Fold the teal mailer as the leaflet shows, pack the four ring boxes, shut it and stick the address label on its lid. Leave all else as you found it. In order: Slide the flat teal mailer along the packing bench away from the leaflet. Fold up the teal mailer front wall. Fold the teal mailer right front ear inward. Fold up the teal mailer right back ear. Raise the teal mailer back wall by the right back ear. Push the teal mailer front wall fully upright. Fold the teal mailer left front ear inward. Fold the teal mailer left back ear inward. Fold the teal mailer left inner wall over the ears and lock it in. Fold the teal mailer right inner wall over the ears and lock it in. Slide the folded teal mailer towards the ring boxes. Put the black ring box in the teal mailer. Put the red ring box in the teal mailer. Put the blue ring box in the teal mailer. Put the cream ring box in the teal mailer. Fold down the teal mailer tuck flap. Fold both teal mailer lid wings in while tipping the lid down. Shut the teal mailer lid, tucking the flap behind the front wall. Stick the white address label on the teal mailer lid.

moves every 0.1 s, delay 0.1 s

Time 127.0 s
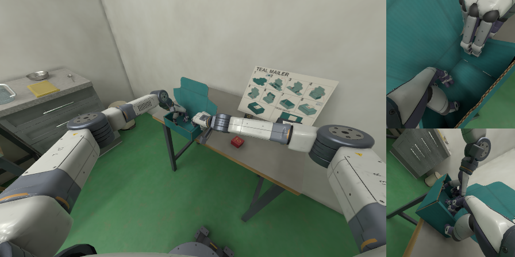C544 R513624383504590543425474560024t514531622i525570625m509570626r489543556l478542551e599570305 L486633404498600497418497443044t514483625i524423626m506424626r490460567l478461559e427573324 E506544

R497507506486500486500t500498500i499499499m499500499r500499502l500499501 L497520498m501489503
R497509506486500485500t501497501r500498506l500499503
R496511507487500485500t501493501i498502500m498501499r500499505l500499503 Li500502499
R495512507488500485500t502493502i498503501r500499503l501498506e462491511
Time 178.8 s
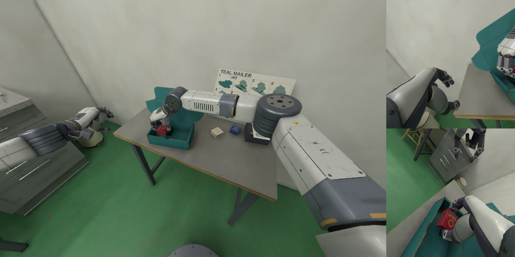C543 R466615369505599516402501522045t515518624i524578625m507578625r490543556l478542551e560556320 L411594360512582555499556417043t515482625i524424626m506424626r490460567l478461559e363557242 E500543

R501535500
R501528500
R500523500
R499516500
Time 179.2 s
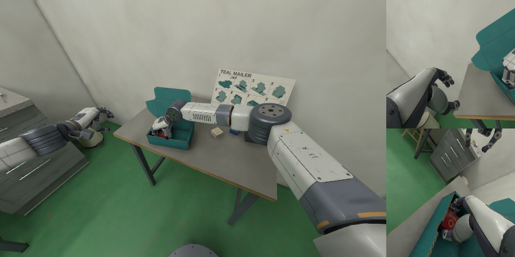C543 R465628369504599517402500522045t515518624i524578625m507578625r490543556l478542551e558563320 L411594360512582555499556417043t515482625i524424626m506424626r490460567l478461559e363557242 E500543

R500508500t501512498m499493499
Rt500506499i500497500m500496499
Rt500501500i500500501m501500500
R500501500t500498500i500502500m500502500
Rt500498500i500502500m500502500
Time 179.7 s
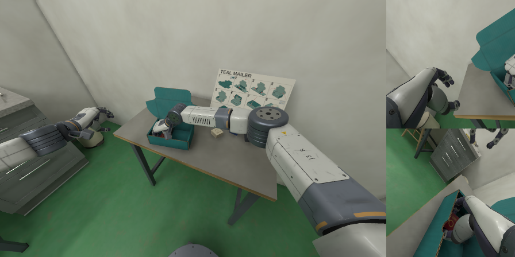C543 R465631370504598517402500522047t515517624i524579626m507579625r490543556l478542551e557566320 L411594360512582555499556417043t515482625i524424626m506424626r490460567l478461559e363557242 E500543

hold
Rt500499500i500501500m500501500
Rt500497500i500501500m500503500
Rt500496500m500502500r500498502l500499501
Ri500501500r500498506l501498505
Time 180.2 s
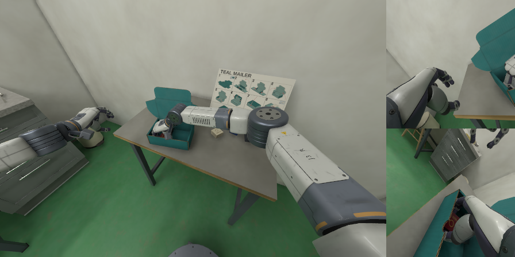C543 R465631369504598517402500522052t515514624i524581625m507582625r490542556l478542551e557566320 L411594360512582555499556417043t515482625i524424626m506424626r490460567l478461559e363557242 E500543

Ri500501500r500500505l500498504
R500496500r500500503l501498504
R500489500r500500502l500499504
R500479500t500499500i500501500r500500502l501499504
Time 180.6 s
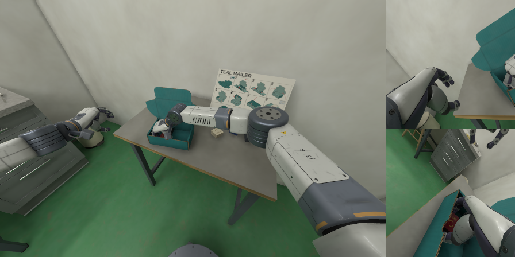C543 R465630369504598517402500522056t515512624i524582625m507582625r490541561l478539556e557566320 L411594360512582555499556417043t515482625i524424626m506424626r490460567l478461559e363557242 E500543

R500469500r500500502l500500503e502480502
R503462500t500498500i500502500m500501500r500500502
R508459500t500499500i500501500r500500502
R519466498501501500500t500498500i500502500m500503500r500500502
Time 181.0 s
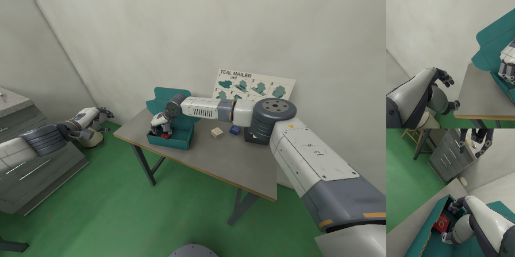C543 R466619370504598517402500522058t515511624i524583625m507583625r490541564l478539559e559559320 L411595360512582555499556417043t515482625i524424626m506424626r490460567l478461559e363557242 E500543

R533477497502502499500
R545490496503503499500t500497500i500503500m500503500r500499501e543484496
R550495495503503499500
R552496495503503499500t500497500i500503500m500502500
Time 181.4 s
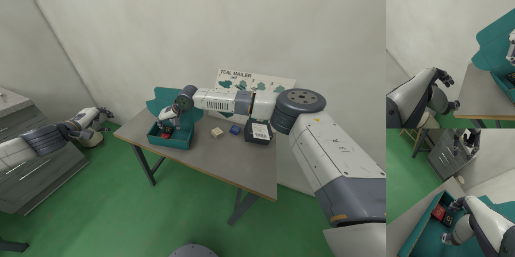C543 R479610368505598520403500525062t515508624i524585625m507586625r490540566l478539559e571552320 L411594360512582555499556417043t515482625i524424626m506424626r490460567l478461559e363557242 E500543

R551497494502503499500
R552498494502504499500t500498500m500502500e548493484
R552498494502504499500e546494482
R553498494502505499500e544495480
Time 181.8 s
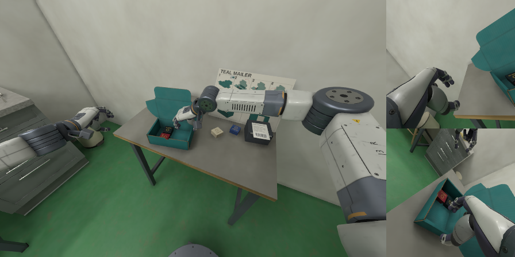C543 R499609366507597523404500529067t515506624i524588625m507587625r490540566l478539559e590549315 L411594360512582555499556417043t515482625i524424626m506424626r490460567l478461559e363558242 E500543

R552499494501505499500e542497478
R552500494501505499500e540497476
R552501495500506499500e538499475
R551501498501506499500e536501474
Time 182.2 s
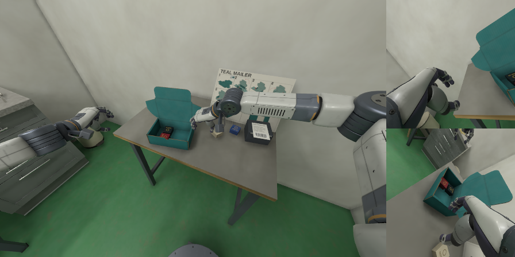C543 R519608364510596525406500535067t515506624i524588625m507588625r490540566l478539559e606547306 L411594360512582555499556417043t515482625i524424626m506424626r490460567l478461559e363557242 E500543

R549503504501506499500e529503477
R547507512501507499500e522504481
R543509521501507499500
R542511526501508499500
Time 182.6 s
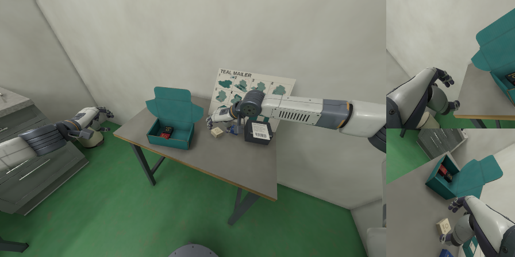C543 R538610366513596525410501544067t515506624i524588625m507588625r490540566l478539559e618548297 L411594360512582555499556417043t515482625i524424626m506424626r490460567l478461559e363557242 E500543

R540512529501508500500
R541512531501508500500
R540512531501507499500
R537511528501507499500e501504499
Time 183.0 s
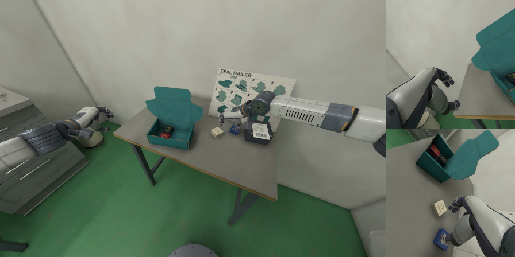C543 R554614377516596525415500553067t515506624i524588625m507588625r490540566l478539559e621551294 L411594360512582555499556417043t515482625i524424626m506424626r490460567l478461559e363557242 E500543

R530510522501506499500
R519505514
R508502506
hold
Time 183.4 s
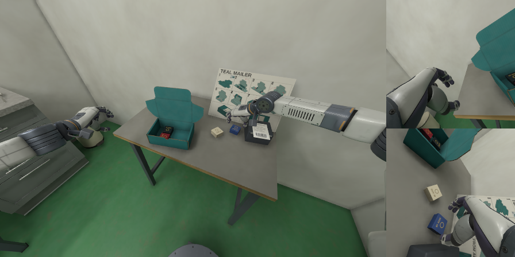C543 R565617385518595525418501558067t515506624i524588625m507588625r490540566l478539559e621553294 L411594360512582555499556417043t515482625i524424626m506424626r490460567l478461559e363557242 E500543

hold
R500508500
R500516501t500502500i500499500
R500525501t501506500i500497500m500497500r500500499
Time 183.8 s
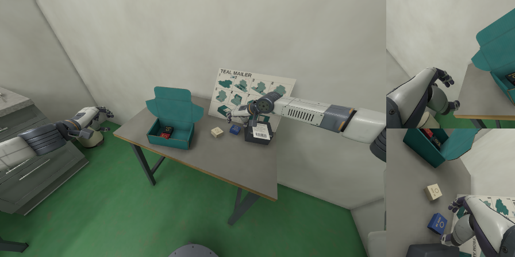C543 R565619385518595525418500558067t515506624i524588625m507588625r490540566l478539559e621554294 L411594360512582555499556417043t515482625i524424626m506424626r490460567l478461559e363557242 E500543

R500526501t500503500m500496500r500500501
R500526500t500505500i500497500m500497500r500501500l501500500
R500522500t500499500i500499500r500500501
R500514500
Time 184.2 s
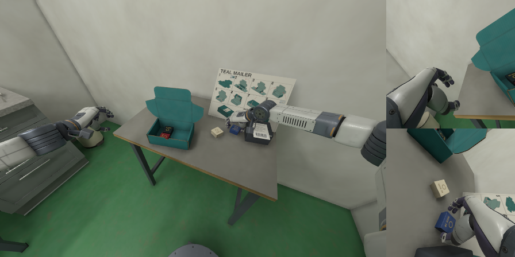C543 R565629385518595525418501558059t515510624i524584625m507585625r490540566l479539559e620558295 L411594360512582555499556417043t515482625i524424626m506424626r490460567l478461559e363557242 E500543

Rt500499500
hold
hold
Rt500505500i500497500m500498500r500500499
Rt500503500m500497500
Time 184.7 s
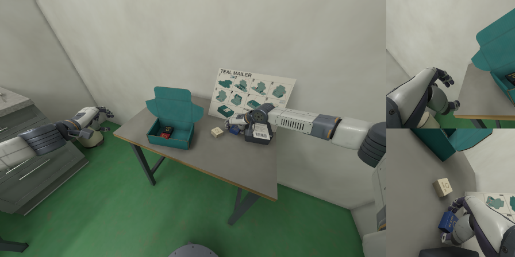C543 R565631385518595525418501558060t515509624i524584625m507585625r490540566l479539559e620560296 L411594360512582555499556417043t515482625i524424626m506424626r490460567l478461559e363557242 E500543

Rt500506500
Rt500503500i500496500m500496500
Rt500503500i500498500m500499500
Rt500508500i499495500m500496500r500500498l500500499
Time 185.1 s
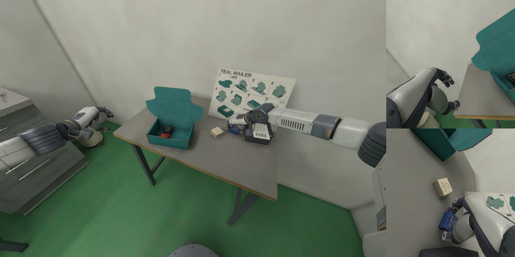C543 R565631385518595525418501558051t515515624i524580625m507581625r490540566l479539559e620560296 L411594360512582555499556417043t515482625i524424626m506424626r490460567l478461559e363557242 E500543

Rt500502500i500499500m500499500r500500501l500500501
Rt500505500i500497500m500497500r500500499l500500499
Rr500500497l500500497
Rt501506499i500496499m500497499r500500497l501500497
Rt501510498i499494499m500495499r500500497l501501497
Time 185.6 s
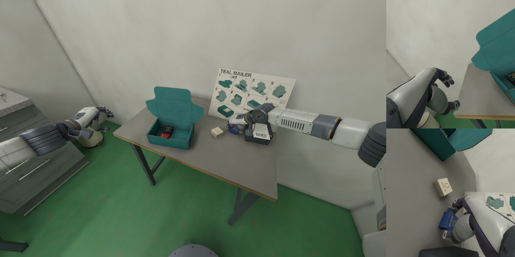C543 R565631385518595525418501558047t515517625i524579625m507579625r490540564l479539558e620560296 L411594360512582555499556417043t515482625i524424626m506424626r490460567l478461559e363557242 E500543

Rt501513498i499493499m500494499r500500497l501501498
Rt501514498i499492500m499493499l500500498
R500499500t501514498r500500497l500500498
R500494500i499491499r500501497l500500498
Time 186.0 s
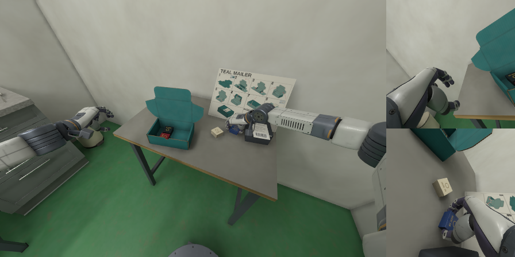C543 R565631385518595525418501558045t515518624i524578625m507578625r490540561l479540555e620560296 L411594360512582555499556417043t515482625i524424626m506424626r490460567l478461559e363557242 E500543

R500487500l500501498e502491498
R500479500
R500476500i500492499m500494499r500501498l500501499
R500478500
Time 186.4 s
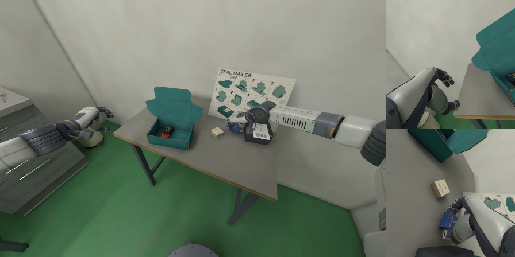C543 R565627385518595525418500558045t515518624i523577625m506577625r490541558l479540552e620558295 L411594360512582555499556417043t515482625i524424626m506424626r490460567l478461559e363557242 E500543

R500483500
R500490500r499501499l500501499
hold
hold
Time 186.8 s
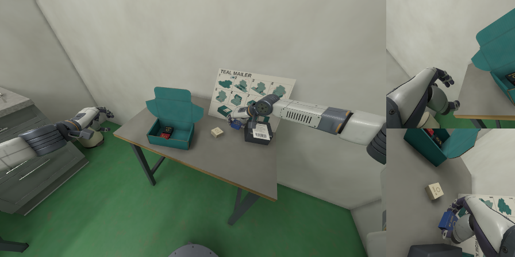C543 R565620385518595525418500558045t515518624i524577625m506578625r490542556l478541552e621555295 L411594360512582555499556417043t515482625i524424626m506424626r490460567l478461559e363557242 E500543

hold
R500488500
R498476499
R488470492500498500500
R476477482499495500500e500486499
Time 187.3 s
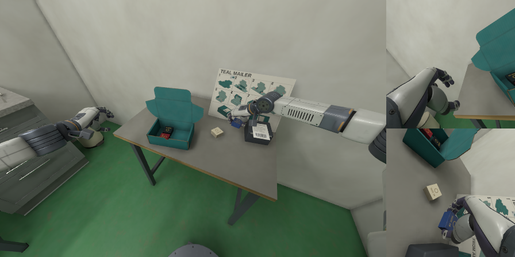C543 R565616385518595525418500558045t515518624i524577625m506578625r489542556l478542551e621554294 L411594360512582555499556417043t515482625i524424626m506424626r490460567l478461559e363557242 E500543

R465486473499493501500e500488499
R459492468499492501500
R456497466499492501500
R454498466498492500500
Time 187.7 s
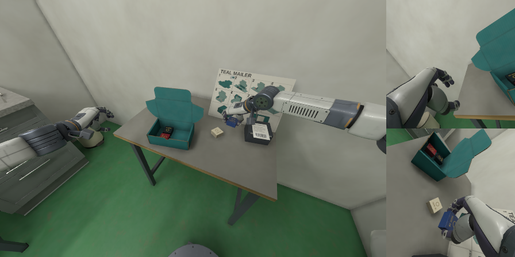C543 R553610376516595525414500551045t515518624i524577625m506578625r489542556l478542551e622549294 L411594360512582555499556417043t515482625i524424626m506424626r490460567l478461559e363557242 E500543

R453498470498492501500
R452498477498492501500e483493515
R450499487499493501500
R447499495499493501500
